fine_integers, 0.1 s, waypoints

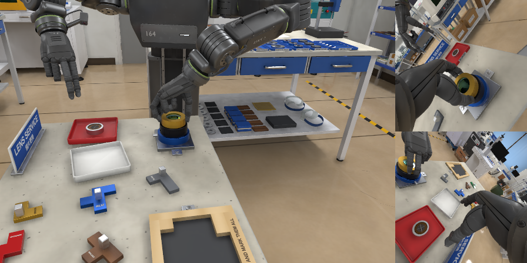R 553 -181 144, 0 1 -100, 87 50 0, 81, tips 12 -10 103, 20 88 105, 5 90 106, -8 34 56, -18 33 50. L 534 50 67, 1 1 -100, 9 100 1, 52, tips 15 -8 105, 21 -72 106, 5 -72 105, -8 -35 47, -18 -35 43. Base. Camera 1191 106 381, -88 0 -47, -1 100 3
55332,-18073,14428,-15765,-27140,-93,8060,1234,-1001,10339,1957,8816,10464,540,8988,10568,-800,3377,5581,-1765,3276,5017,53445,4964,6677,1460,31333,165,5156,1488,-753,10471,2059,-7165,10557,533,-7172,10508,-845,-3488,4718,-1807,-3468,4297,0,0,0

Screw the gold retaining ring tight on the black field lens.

55312,-18049,14442,-15742,-27183,-73,8060,1240,-1011,10351,1960,8931,10420,535,9007,10565,-801,3380,5499,-1791,3324,4938,53335,4876,6732,6671,30714,2,3682,1439,-3208,10071,1921,-5796,10454,493,-5914,10257,-846,-3585,4719,-1765,-3430,4324,4,17,3
